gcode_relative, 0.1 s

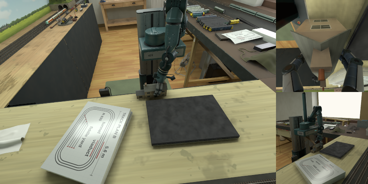R 313 -37 43, 1 -31 -95, 100 2 0, 73, tips 0 -43 122, 10 44 123, -10 44 123. Camera 918 -156 609, -72 1 -69, 9 99 -7

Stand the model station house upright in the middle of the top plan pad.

G91 G1 X0.0 Y0.0 Z0.0 A0.0 B0.0 C0.0 S67.4
M100 (index) 0.0 -1.7 0.0
M100 (middle) 0.0 -1.7 0.0
